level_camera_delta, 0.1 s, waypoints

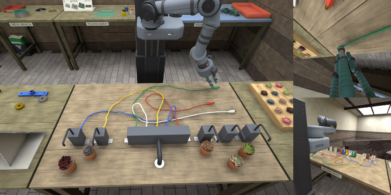R 447 662 767, 57 82 10, -81 57 -14, 28. Base. Camera 719, 0 72 69, 100 0 0

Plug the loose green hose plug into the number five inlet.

R502504500500500500500 B500500500
